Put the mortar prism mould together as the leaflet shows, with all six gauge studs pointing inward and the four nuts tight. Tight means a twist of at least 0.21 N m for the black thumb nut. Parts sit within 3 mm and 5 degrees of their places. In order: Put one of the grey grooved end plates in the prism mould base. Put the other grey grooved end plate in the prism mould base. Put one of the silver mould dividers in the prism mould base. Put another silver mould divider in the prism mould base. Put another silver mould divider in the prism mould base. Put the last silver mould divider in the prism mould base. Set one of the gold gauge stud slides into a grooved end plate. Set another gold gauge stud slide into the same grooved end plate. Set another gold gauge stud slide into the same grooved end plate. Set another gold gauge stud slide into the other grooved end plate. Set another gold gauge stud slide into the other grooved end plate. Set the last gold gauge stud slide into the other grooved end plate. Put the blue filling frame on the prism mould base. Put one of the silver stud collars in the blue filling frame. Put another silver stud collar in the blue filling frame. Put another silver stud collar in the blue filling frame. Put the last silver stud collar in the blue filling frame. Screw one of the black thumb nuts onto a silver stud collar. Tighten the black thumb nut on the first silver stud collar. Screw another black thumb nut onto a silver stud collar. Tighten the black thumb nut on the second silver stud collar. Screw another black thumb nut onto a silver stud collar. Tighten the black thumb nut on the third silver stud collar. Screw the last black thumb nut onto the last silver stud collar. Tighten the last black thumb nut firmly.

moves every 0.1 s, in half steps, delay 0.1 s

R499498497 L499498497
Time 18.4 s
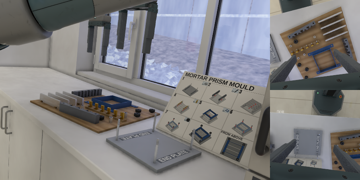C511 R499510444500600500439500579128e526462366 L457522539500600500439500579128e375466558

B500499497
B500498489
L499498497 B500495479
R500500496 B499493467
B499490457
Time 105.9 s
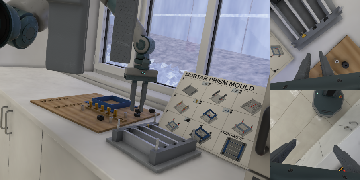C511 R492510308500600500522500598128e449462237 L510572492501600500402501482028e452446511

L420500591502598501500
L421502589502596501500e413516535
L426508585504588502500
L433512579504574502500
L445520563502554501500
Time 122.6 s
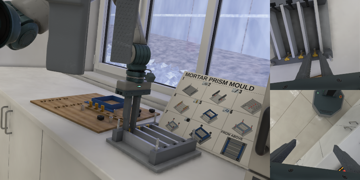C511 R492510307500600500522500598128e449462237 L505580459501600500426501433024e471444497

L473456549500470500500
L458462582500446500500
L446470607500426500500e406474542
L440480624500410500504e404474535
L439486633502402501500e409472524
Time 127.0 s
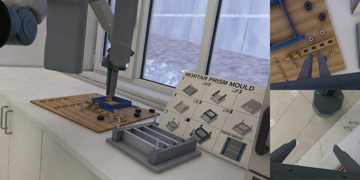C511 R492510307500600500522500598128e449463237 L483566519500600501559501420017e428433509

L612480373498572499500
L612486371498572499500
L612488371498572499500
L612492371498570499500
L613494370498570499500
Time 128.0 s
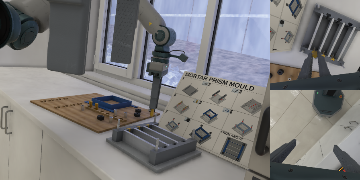C511 R492510307500600500522500598128e449462237 L528562469499600502465501406017e467443499

L609508374499568497500e608554429
L595518390496556498500
L575528414496540498500
L549536448496522498500
L523536473
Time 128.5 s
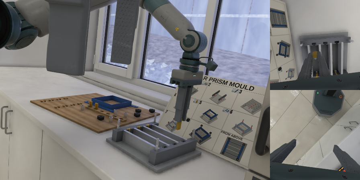C511 R492510307500600500522500598128e449462237 L549565446500600501429501430017e487452485

L509526491
hold
hold
hold
hold
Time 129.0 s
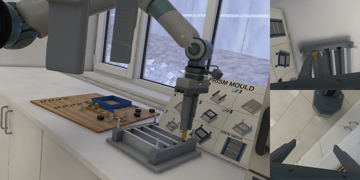C511 R492510307500600500522500598128e449462237 L553570443501600500426501433017e492455482

L497500501
L497504501
L499508502
L500512500
L500512500
L498512499
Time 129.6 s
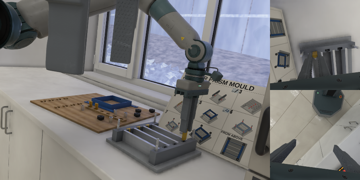C511 R492510307500600500522500598128e449462237 L553571443501600500426501433017e492456482

L498512499
L496512500
L498512499
L498512499
L498512499
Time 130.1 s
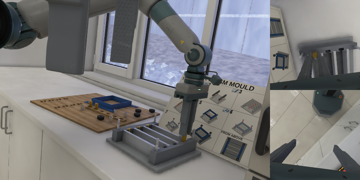C511 R492510307500600500522500598128e449462237 L553574443501600500426501433017e493457481

L498512499
L498512499
L498512499
L498512499
L498512499
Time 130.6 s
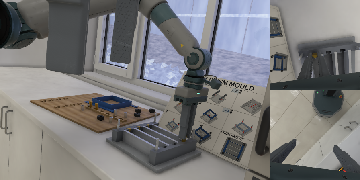C511 R492510307500600500522500598128e449462237 L553577443500600500426500433017e494459481

L498512499
L498512499
L498510499
hold
hold
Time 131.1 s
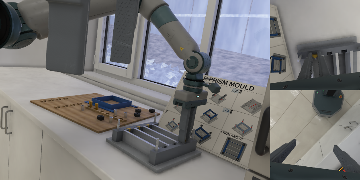C511 R492510307500600500522500598128e449462237 L553580443500600500426500433017e495460480

hold
L498498499501500498510
L498498499501500498507
L496496500
L494484504
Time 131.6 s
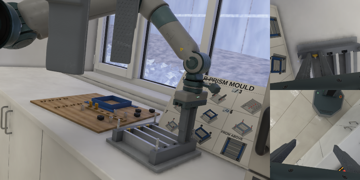C511 R492510307500600500522500598128e449462237 L553580443501600500426501433024e496460480

L487468509500496500500
L468460531500486500500
L443460557500472500500
L417468585500458500500
L398476605500444500504e411470589
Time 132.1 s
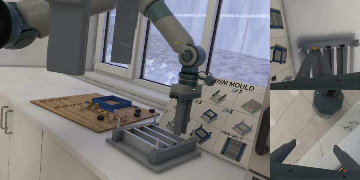C511 R492510307500600500522500598128e449462237 L548575449501600501432501427024e491456484

L386484617500436500500e399476594
L382488622499432502500e394480592
L379492623499432502500
L379494623499430502500
L379496623501430503500
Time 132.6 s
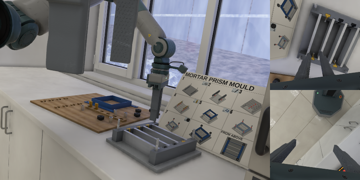C511 R492510307500600500522500598128e449462237 L526572472502600500470500405028e469450503

L379496623501430503500e388474547
L378498624501432503500e394466530
L380498625502430501500e399460517
L378498624504430502500
L380498625504430502500
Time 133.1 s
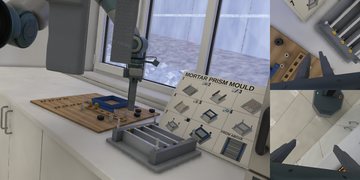C511 R492510307500600500522500598128e449463237 L503572497502600499517499401028e445445513

L378498626501430503500
L379500629501430503500
L379502627502432501500
L384504623502434501500
L395508608502444501500
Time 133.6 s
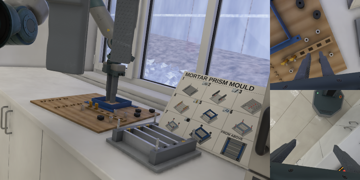C511 R492510307500600500522500598128e449463237 L479573521501600499560499420028e426440515

L411512591502454501500
L437518565
L461520541504484502500
L480516519
hold
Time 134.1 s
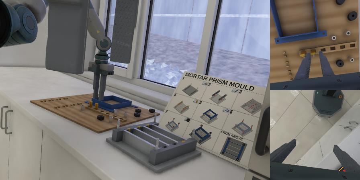C511 R492510307500600500522500598128e449463237 L465576536501600500578499438028e417440517

L495502502
L496498498500500500500
hold
L498498499
hold
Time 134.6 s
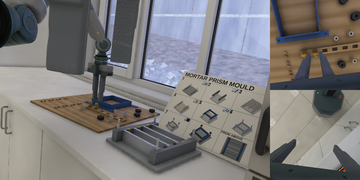C511 R492510307500600500522500598128e449463237 L464577537501600501579500439028e417441517

L498506499
L496520498
L495530497
L496532498
L496524498
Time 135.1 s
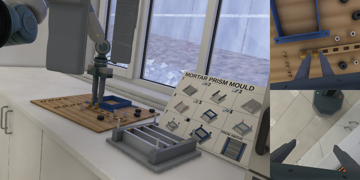C511 R492510307500600500522500598128e449463237 L464581537501600500579500439028e419442518

hold
L498504499500500500500
hold
L498498499500500500472
hold
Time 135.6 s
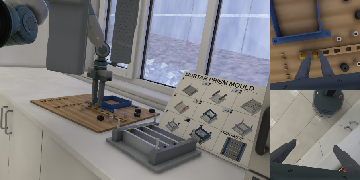C511 R492510307500600500522500598128e449463237 L464583537501600500579500439028e421444519

hold
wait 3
L496482498
L499462497500502500500
L505434489500508500500
L516414474500518500500
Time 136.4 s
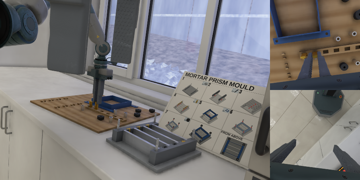C511 R492510308500600500522500598128e449463237 L465580537501600500579500438017e420443518

L538410442500534500500
L563420412500548500500
L583442387499558502500
L594458374500562500500
L599472367498564499500e561504493
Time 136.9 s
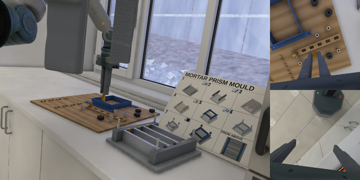C511 R492510307500600500522500598128e449463237 L475565523500600501559501419017e418435512

L600480365498566499500e569514499
L598486365498566499500
L598488365498566499500
L600490365498564499500
L601494364498564499500
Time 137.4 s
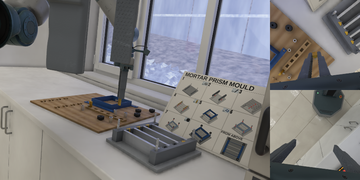C511 R492510307500600500522500598128e449462237 L495562497499600501517501402017e433436510

L601494364498564499500e616530474
L601496364496564498500e621526461
L601496364497564497500
L601498364496566498500
L601500362496566498500
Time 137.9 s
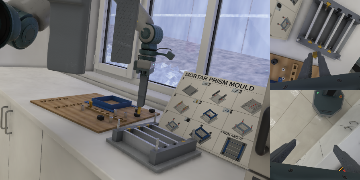C511 R492510307500600500522500598128e449462237 L516561470499600501473501404017e456440504

L601502362496566498500
L601506364496564498500e614546429
L597510371496560498500e609550427
L583518387496548498500e596556436
L568528410497534497500e581558449
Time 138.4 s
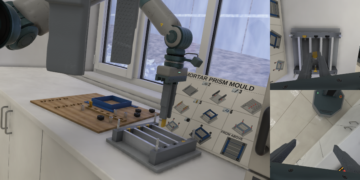C511 R492510307500600500522500598128e449462237 L536563444499600501434500424017e479446490

L542534442499520497500e558552470
L522536473
L506526492
hold
hold
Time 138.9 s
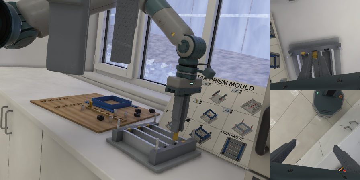C511 R492510307500600500522500598128e449462237 L543569435500600500426500433017e490455483

hold
hold
L500500500
L500504500
L500508500
L500510500
